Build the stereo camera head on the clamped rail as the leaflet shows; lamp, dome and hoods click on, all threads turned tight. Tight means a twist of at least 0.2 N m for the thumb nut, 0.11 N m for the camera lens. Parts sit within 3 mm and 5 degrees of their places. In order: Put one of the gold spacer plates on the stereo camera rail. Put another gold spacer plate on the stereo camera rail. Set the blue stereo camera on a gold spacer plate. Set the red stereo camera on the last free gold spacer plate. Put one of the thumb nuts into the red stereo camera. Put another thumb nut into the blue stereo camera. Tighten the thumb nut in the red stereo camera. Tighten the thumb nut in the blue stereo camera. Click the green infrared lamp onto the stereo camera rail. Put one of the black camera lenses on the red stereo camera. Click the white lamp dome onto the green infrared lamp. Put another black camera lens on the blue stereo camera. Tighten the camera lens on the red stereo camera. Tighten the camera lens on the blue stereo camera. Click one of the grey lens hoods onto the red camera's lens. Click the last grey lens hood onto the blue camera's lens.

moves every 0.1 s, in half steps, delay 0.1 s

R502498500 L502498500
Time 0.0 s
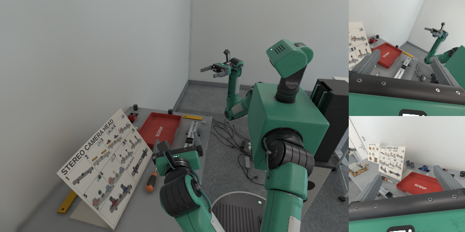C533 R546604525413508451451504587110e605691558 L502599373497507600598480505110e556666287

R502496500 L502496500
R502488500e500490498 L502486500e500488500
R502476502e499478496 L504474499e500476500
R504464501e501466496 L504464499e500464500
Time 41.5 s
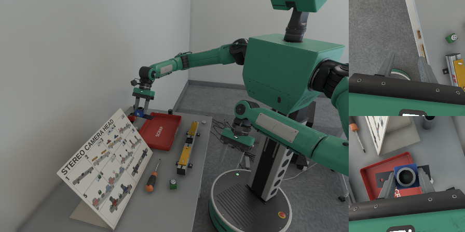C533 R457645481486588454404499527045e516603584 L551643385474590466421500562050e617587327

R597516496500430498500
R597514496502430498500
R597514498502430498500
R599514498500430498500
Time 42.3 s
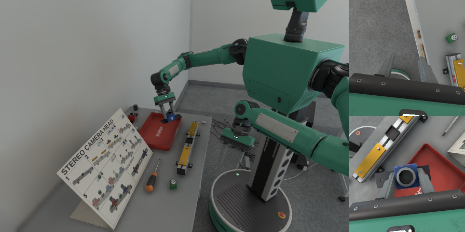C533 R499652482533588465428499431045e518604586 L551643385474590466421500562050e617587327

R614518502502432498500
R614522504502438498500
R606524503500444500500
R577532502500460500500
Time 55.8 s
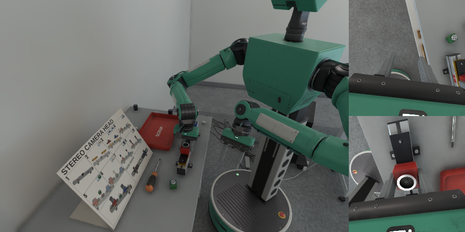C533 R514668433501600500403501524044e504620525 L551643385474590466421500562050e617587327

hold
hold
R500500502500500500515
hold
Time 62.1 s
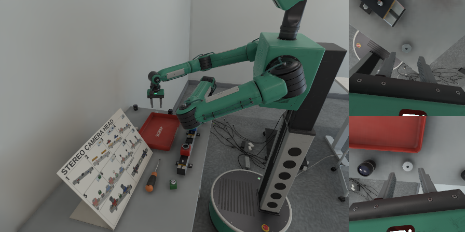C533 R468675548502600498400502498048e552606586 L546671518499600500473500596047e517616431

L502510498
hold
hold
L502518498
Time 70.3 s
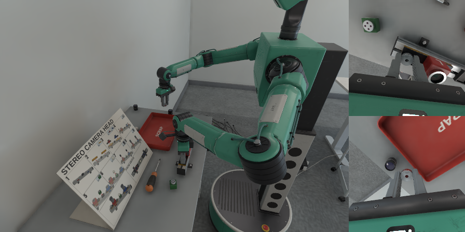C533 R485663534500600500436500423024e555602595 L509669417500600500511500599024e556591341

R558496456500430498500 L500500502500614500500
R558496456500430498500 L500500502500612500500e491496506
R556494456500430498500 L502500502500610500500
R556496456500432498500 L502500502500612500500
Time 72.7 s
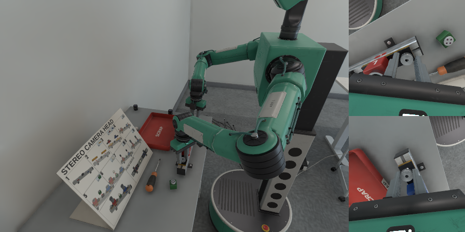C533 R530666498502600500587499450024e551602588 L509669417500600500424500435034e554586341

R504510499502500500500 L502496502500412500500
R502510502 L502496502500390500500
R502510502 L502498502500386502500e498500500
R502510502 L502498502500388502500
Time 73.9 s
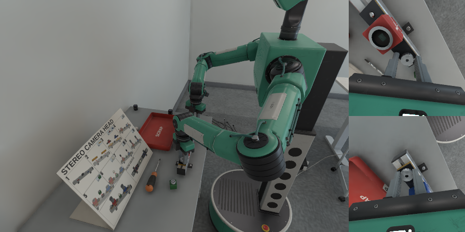C533 R530669498503600502566500425024e552606587 L509669417500600500566500424033e554588341

R504502499501610504500 L502498502500388500500e496502503
R504502499500612502500 L502498502500386500500
R504502497500612502500e519546493 L502498500500388500500
R504502497501610504500 L502498500500388500500
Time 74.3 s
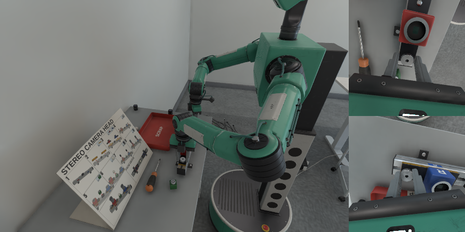C533 R530669498503600502501502400023e554611587 L509669417500600501599500487033e554588341

R504502497501610504500 L502498502500388502500
R503502495500610502500 L502498502500388502500
R503502495500612502500 L504498499500390500500
R503502495499612504500e524548486 L502498500500388500500e496502503
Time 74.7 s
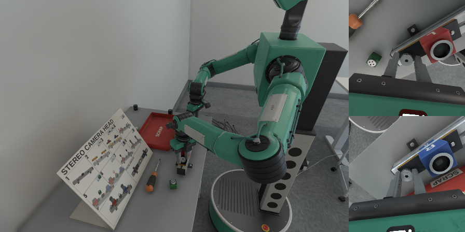C533 R530669498503600502428504431023e558620585 L509669417499600501576500565033e555590341

R503502495499610504500e516532489 L502500500500388500500
R503502495499612504500e509518492 L500498502500386500500
R503502495499612504500e501506496 L502498502500388500500
R501500496499612504500e501506496 L502498502500388500500
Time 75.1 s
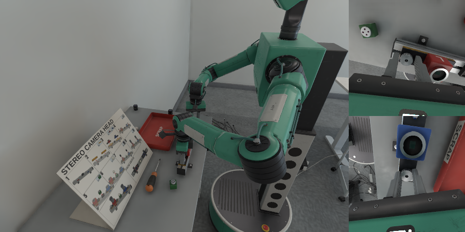C533 R530669498503600502400503505023e561626583 L509669417500600500504500600033e555590341

R501500496501612504500e498498498 L502498500500388500500
R501500496501610504500e503506495 L502498500500388500500
R501500496501610504500e500502498 L502498500500388500500
R501500496501612506500e500502498 L502498502500388502500
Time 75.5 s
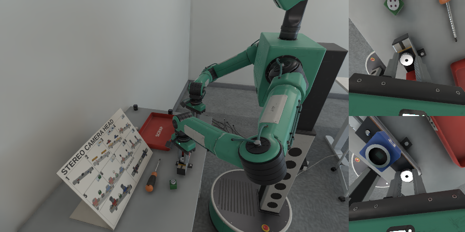C533 R531670498504600502435501576023e562627583 L509669417500600500428500570033e556591341

R501500496501612506500e498498498 L502498502500388500500
R501500496501612504500e501504496 L502498502500388500500
R501500496501612504500e501504496 L502500500500396500467
R501500496501610504500e498498498 L502500500500434500500
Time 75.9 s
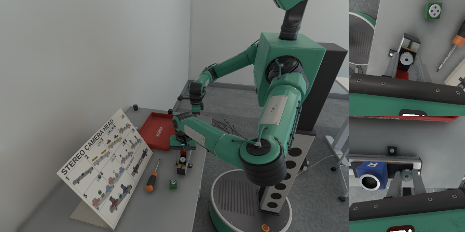C533 R531670498503600501511498599023e562627583 L509669417500600500400500495033e556592341

R501500496501612504500e497500496 L502498500500482500500
R502500498501612504500e496494499 L502498502500542500500
R502500498501612504500 L502498502500588500500
R502500498501610504500e514526488 L502498502500608500500
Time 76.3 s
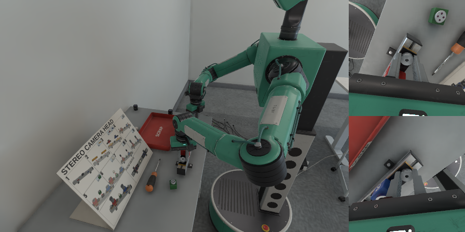C533 R530670498503600501580497559023e562626584 L509669417500600500400500498024e556593341

R502500498501602504500 L502498502500606500500
R502500498500566502500 L502498500500568500500
L500498500500524500500
R502500498498506500500
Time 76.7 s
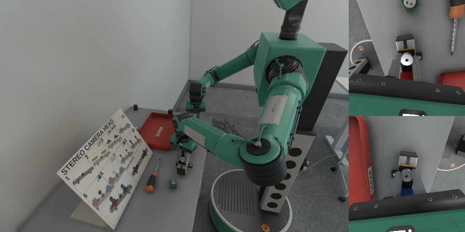C533 R530670498503600502600497505023e565632581 L509669417500600500417500555024e556592341

hold
hold
R504498497496500503510 L500498502500546502500
R504498497494492503500 L500498502500592502500
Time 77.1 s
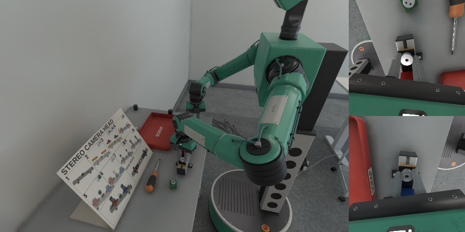C533 R530670498503600502600497503023e565632581 L509669417500600500419500559024e556592341

R504498497494456503500 L500498502500610500500
R502498502498416500500 L500498502500612500500e492494503
R501498504500396500500 L500498502500612502500
R501498504500392500500 L500498502500614502500
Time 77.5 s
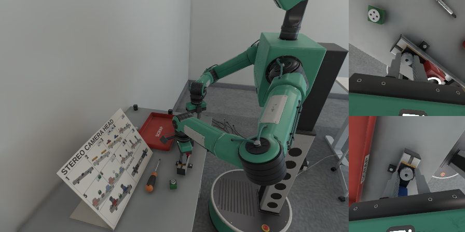C533 R531670497501600499590499544033e563629584 L509669417500600500487500599024e555591341

R502498502500392500500 L500498502500612502500
R502498502500390500500 L500498502500614502500
R500498502500392500500 L500498502500612502500e494494503
R500498502500390500500 L500498502500614500500
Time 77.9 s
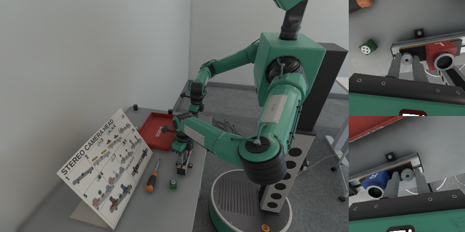C533 R530670498501600500521500598033e558618587 L509669417500600500572500569024e555590341

R502498502500392500500 L500498502500612500500
R502498502500394500500 L500498502500612502500
R502498502500394500500 L500498502500610502500
R502498502500392500500 L500498502500610500500e492492503
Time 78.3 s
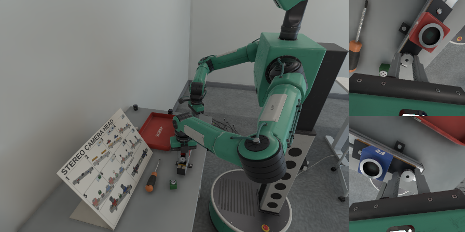C533 R530670498501600500444501583033e554610588 L509669417500600500600500493024e555589341

R502498502500390500500 L501498504500612500500
R502498502500392500500 L501498504500614502500
R502498502500394500500 L502498502500612500500
R502498502500392500500 L502498502500614500500
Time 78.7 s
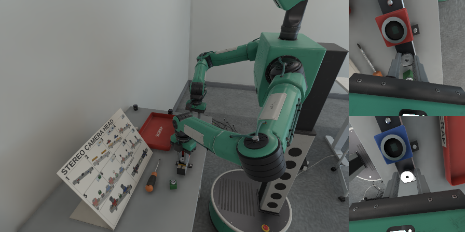C533 R531670497501600500404501527033e552604588 L509669417500600500570500429024e554588341

R502498502500390500500 L502498502500614500500
R502498502500390500500 L502498502500612500500
R502498502500392500500 L502498502500612500500e492492503
R502498502500392500500 L502496502500614500500
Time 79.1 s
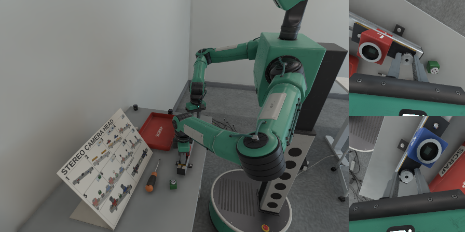C533 R530670498501600499414500449033e550598588 L509669417500600500494500400024e554588341

R500498502500392500500 L502496502500612500500
R502498502500390500500 L502496502500604500510
R502498502500390500500 L502496502500568500509
R502498502500392500500 L502498502500518502500
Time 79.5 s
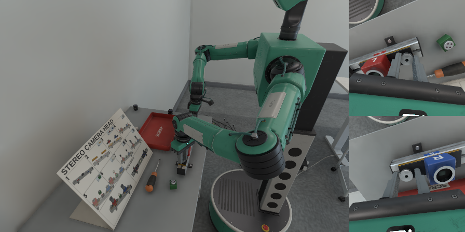C533 R531670498501600499478499403033e548592587 L509669417500600500426500433033e553586341

R502498502502392500500 L502498502500458500500
R502498502502390502500 L502498502500412500500
R502498502500392502500 L502498500500390500500
R502498502500400500467 L504498499500388500500e498502502
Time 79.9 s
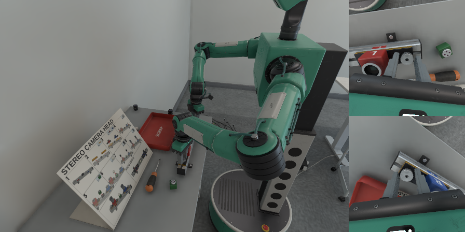C533 R530670498501600499555499416033e546587586 L509669417500600501457500410033e554587341

R502498502500436500500 L502498502500388500500
R500498502500484500500 L502498502500388500500
R502498502500542500500 L502498502500386500500
R502498502500588500500 L502498502500388502500
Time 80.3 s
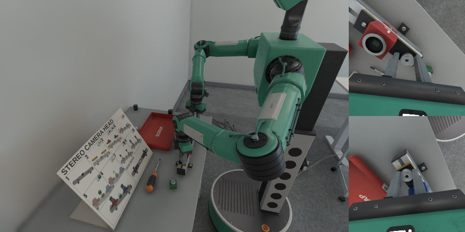C533 R531670498501600499579498438023e546584585 L509669417500600500538500407033e554588341

R502498502500608500500 L502498502500386502500e498504502
R502498502498610500500 L502498502500388500500
R502498502498612500500 L502498502502386500500
R502498500500612500500 L502498502500388500500
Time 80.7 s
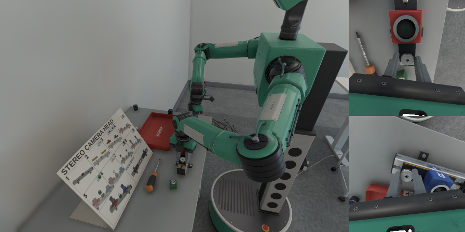C533 R530670498501600499512499401023e547588586 L509669417500600500594500466033e554589341

R502498500498612500500 L504498501500388500500e498504502
R502498500498612500500 L502498502500388502500
R502498500498612500500 L502498502500388502500
R502498500498612500500 L502498502500388500500
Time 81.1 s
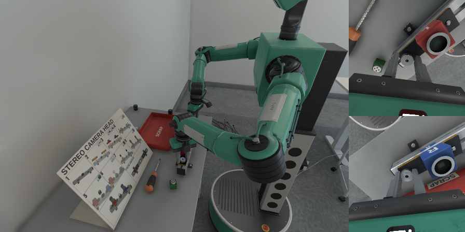C533 R530670498501600500435501424023e549594587 L509669417499600500588500547033e555589341

R502498500498610500500 L502498502500388500500e496502503
R502498500498610500500 L504498499500386500500
R502498498498612500500 L502498500500386500500
R502498498498612500500 L502498502500388500500
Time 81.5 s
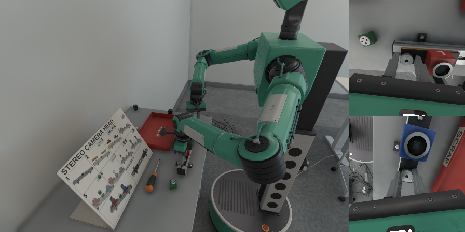C533 R531670498502600500400502496023e551601588 L509669417500600500524500597033e555590341

R502498498498610500500e510528500 L502498502500388500500
R502498498498612502500 L504498501500388500500
R502498498498612502500 L502498502500388502500e498500500
R502498498498612502500 L502498502500388500500
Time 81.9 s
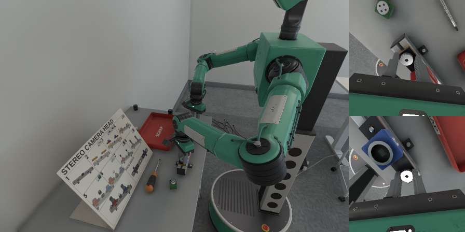C533 R531670498502600500437501578023e554609588 L509669417500600500436499577033e556591341

R502498498498610502500 L502498502500388500500
R502498498498610502500 L502498502500386500500
R502498498498610502500 L502498500500388500500
R502498498498604500500 L502498500500396500500
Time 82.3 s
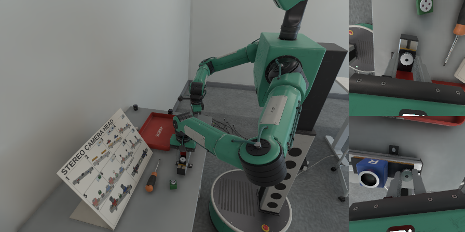C533 R531670498501600500514500599023e558617587 L509669417500600500400500504033e556593341

R502498498498564500500 L502498502500434500500
R502498498498526500500
hold
hold
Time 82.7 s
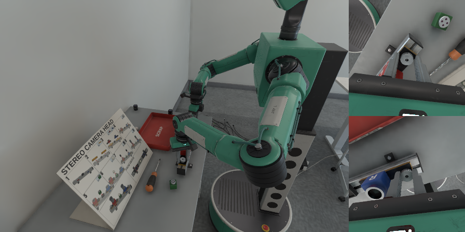C533 R530670498502600499543500590023e559620586 L509669417500600500403500475033e557593341

R502498498498544502500 L502498500500500500467
R502498498498590502500 L502498500500508500500
R502498498498610500500e518536487 L502498502500546500500
R502498498498608500500 L502498502500588500500
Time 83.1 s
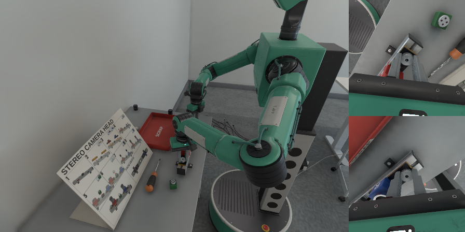C533 R530670498501600500576499565023e561624586 L509669417500600500402500481023e557593341

R502498498498610500500 L502498502500608500500e492494503
R504498497498604500510 L502498502500614502500
R504498497498566500500 L502498502500612502500
R504500499500518500500 L502498502500614502500
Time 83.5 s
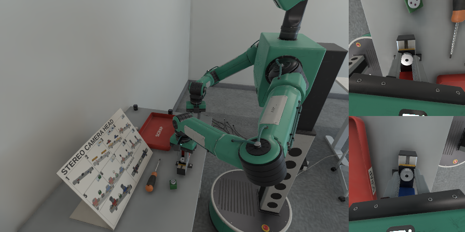C533 R530670498502600499600498495033e565632582 L509669417500600501417500556023e556592341

R502498502500458502500 L500498502500614502500
R502498502500412502500 L500498502500612502500e494494503
R500498502500392500500 L500498502500612502500
R500500502500388498500 L500498502500612502500
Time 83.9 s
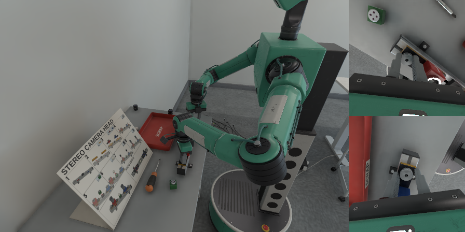C533 R531670497501600500591499542033e563627584 L509669417500600500497500600023e555591341

R502500502500388500500 L500498502500612502500
R502498502500388500500 L500498502500614502500
R502496502500388500500 L500498502500614502500e493494505
R502498502500390500500 L500498502500612500500
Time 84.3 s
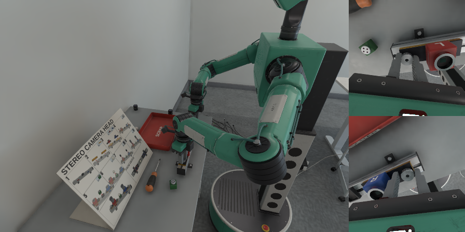C533 R531670497501600500540500592033e559620586 L509669417500600500564500577023e555591341

R500498502500390500500 L500498502500614500500
R500498502500390500500 L500498502500612500500
R502498502498388500500 L500498502500614502500
R503498504500388500500 L500498502500614502500
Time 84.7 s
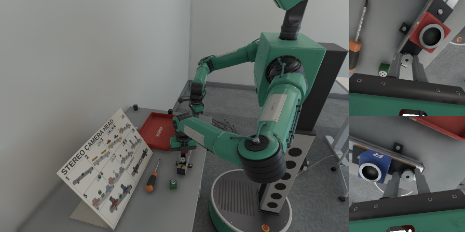C533 R530670497501600500461501592033e555612588 L509669417500600500600500504023e555589341

R503498504500388500500 L501498504500614500500e492494503
R502498502500390500500 L503498504500612500500
R502498502500390500500 L503498504500612500500
R502498502500388500500 L502498502500612500500
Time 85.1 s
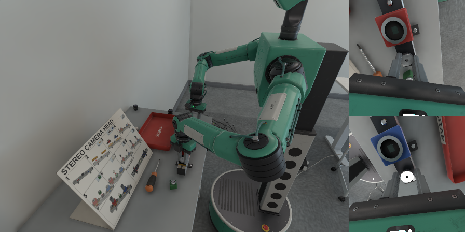C533 R531670498501600499406501534033e552604588 L509670417500600500570500429023e554588341

R502498502500388500500 L502498502500614500500
R502496502500388500500 L502498502500614500500
R502498500500388500500 L502498502500614500500e492492503
R502498502500390500500 L502498502500612500500
